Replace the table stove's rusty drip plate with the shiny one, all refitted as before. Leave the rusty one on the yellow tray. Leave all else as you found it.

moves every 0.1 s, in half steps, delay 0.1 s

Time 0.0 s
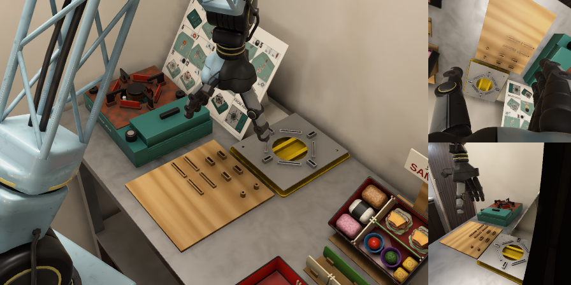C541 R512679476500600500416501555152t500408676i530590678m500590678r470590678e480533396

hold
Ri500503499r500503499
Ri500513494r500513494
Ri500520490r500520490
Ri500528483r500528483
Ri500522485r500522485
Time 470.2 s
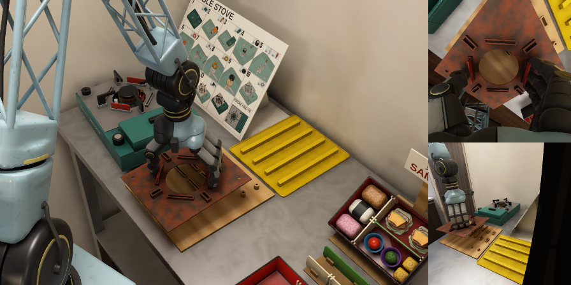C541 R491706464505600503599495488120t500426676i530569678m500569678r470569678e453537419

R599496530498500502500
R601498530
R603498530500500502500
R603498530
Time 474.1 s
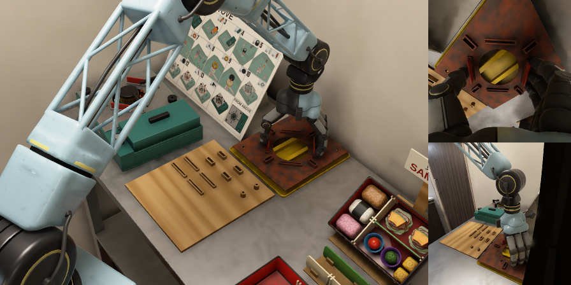C541 R557723506500600499599500489125t500423676i530571678m500571678r470571678e492581447

Rt500496500i500505500m500505500r500505500
Rt500493500i500508500m500508500r500508500
Rt500495500
Rt500498500
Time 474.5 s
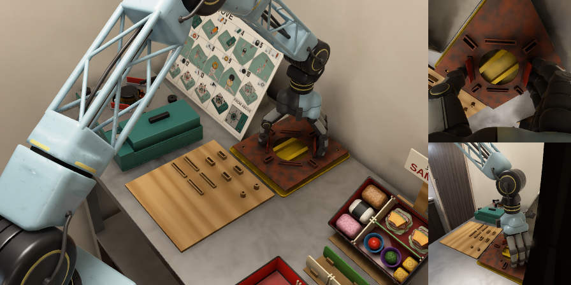C541 R557723506500600499599500489136t500418676i530577678m500577678r470577679e492581447

Rt500501500
hold
R500490500
R500474500
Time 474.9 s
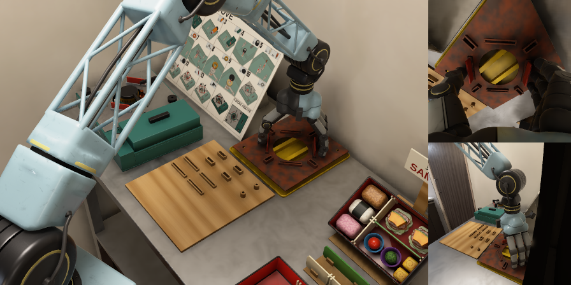C541 R557723506499600499599500489138t500418676i530579678m500579678r470579679e492581447

R498458500
R498446500
R510452499t500504500i500497500m500497500r500498500
R527474498498500498500t500508500i500494500m500493500r500494500
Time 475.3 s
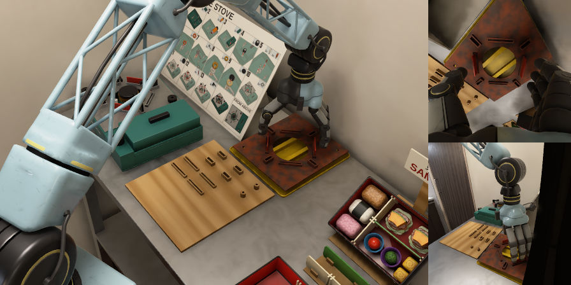C541 R557714507500600499599500489138t500418676i530579678m500579678r470579679e490576445

R545496494499500496500t500511500i500491500m500490500r500491500
R559502496501500496500t500510500i500490500m500489500r500490500
R557500494501500496500t500507500i500489500m500489500r500489500
R545500496t500505500i500489500m500489500r500489500
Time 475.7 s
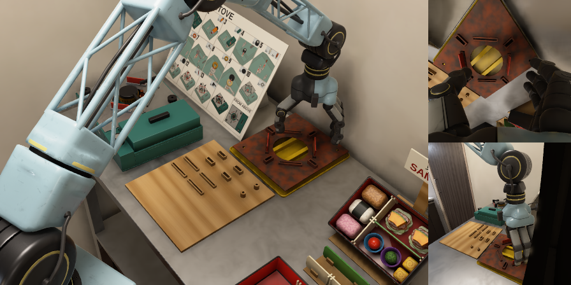C541 R568712505502600498599498489116t500429676i530569678m500568678r470569679e493577444

R527500498t500506500i500489500m500489500r500489500
R510500497500500498500t500507500i500489500m500489500r500489500
R502498500t500508500i500488500m500489500r500489500
Rt500509500i500488500m500488500r500489500
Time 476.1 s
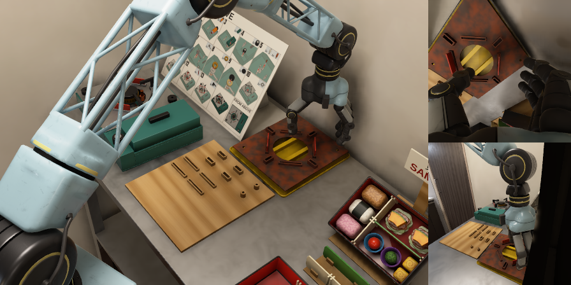C541 R573712505503600498599496489096t500435676i530555678m500555678r470555678e496580444

Rt500509500i500488500m500488500r500489500
Rt500510500i500489500m500488500r500489500
Rt500510500i500489500m500488500r500488500
Rt500509500i500489500m500488500r500488500
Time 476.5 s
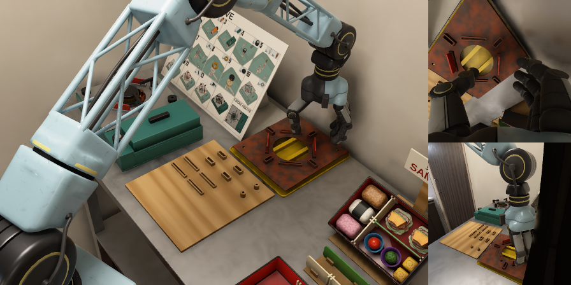C541 R573712505504600498599496489069t500447676i530540678m500539678r470541679e496580444

Rt500510500i500488500m500488500r500488500
Rt500511500i500488500m500489500r500488500
Rt500512500i500488500m500489500r500488500
Rt500512500i500488500m500489500r500488500
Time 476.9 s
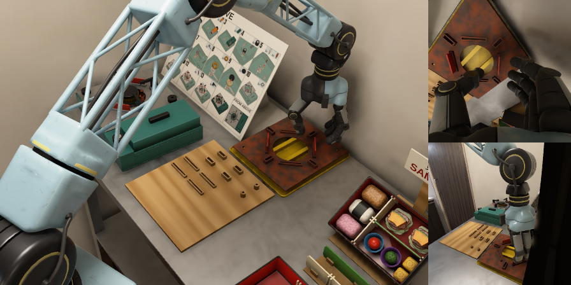C541 R573712505504600498599496489047t500456676i530528678m500527678r470528679e496580444

Rt500512500i500494500m500495500r500494500
Rt500512500i500494500m500495500r500494500
Rt500513500
Rt500513500
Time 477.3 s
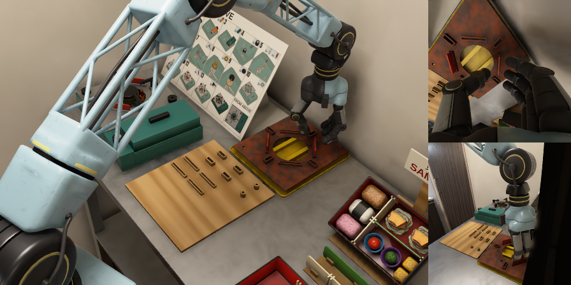C541 R573712505504600498599496489025t500470676i530518679m500519678r470519679e496580444

Rt500504499i500497499m500497499r500497499
Rt500510496i500494498m500494498r500494498
Rt500503500i500500499m500499500r500500499
Rt500506498i500499499m500498499r500498499
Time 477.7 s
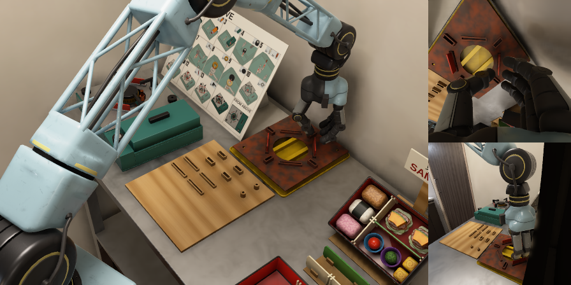C541 R573712505504600498599496489010t500480675i530514677m500514677r470514678e496580444

Rt500510496i500496498m500496498r500496498
Rt500499501i500502501m500502501r500502501
Rt500497502
hold
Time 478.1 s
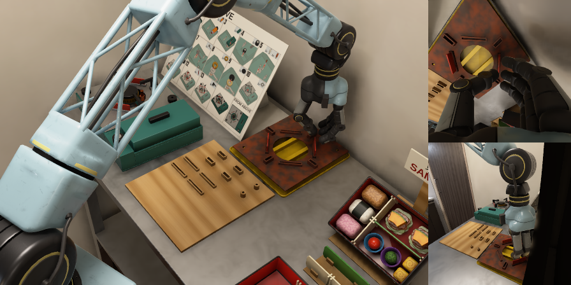C541 R573712505504600498599496489005t500485674i530513677m500513677r470513677e496580444

hold
Rm500501500
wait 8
R500516498
R501534496500500498500
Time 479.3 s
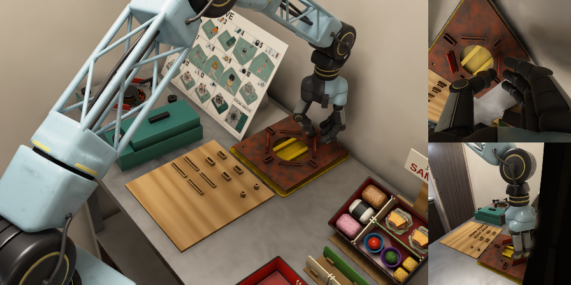C541 R573712505504600498599496489011t500482676i530516678m500516678r470516678e496580444

R501544496
R500540500
R500532498
R500522500
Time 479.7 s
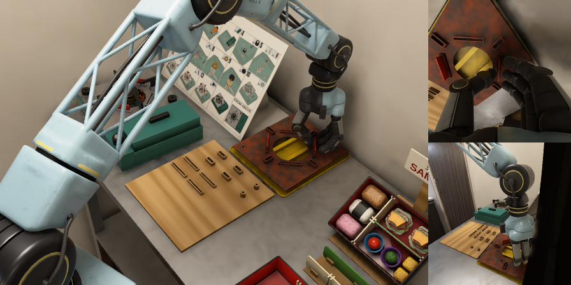C541 R573721504504600498599496489011t500482676i530516678m500516678r470516678e497584446

R500510500
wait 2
Rt500501500i500499500m500498500r500498500
Rt500504500i500495500m500495500r500495500
Rm500495500r500495500
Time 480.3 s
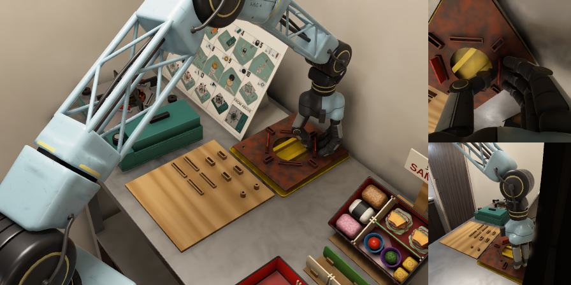C541 R573723504505600498599495489010t500482676i530516678m500515678r470515678e498585446

Rt500504500i500495500m500495500r500495500
Rt500504500i500495500m500495500r500494500
Rt500504500i500495500m500495500
Rt500501500i500499500m500499500r500499500
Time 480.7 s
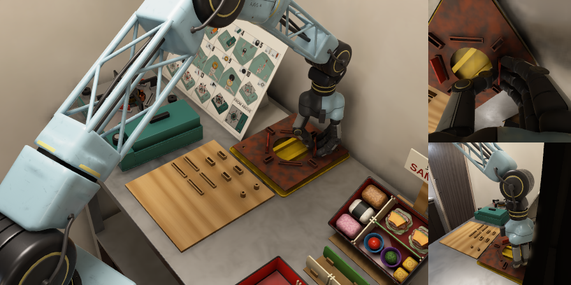C541 R573723504505600498599495489001t500486676i530510678m500510678r470510678e498585446

Rt500503498i500499499m500499499r500499499
Rt500507497i500498498m500498498r500498498
Rt500507496i500497498m500497498r500497498
R500498500t500508497i500496498m500496498r500496498
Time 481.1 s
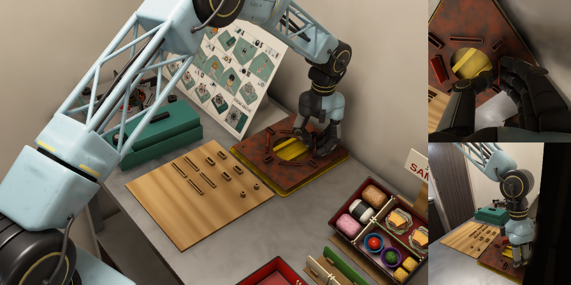C541 R573723504505600498599495489000t500487676i530510678m500510678r470509678e498585446

R500488500
R500478500t500507498
R500472500
R500470500
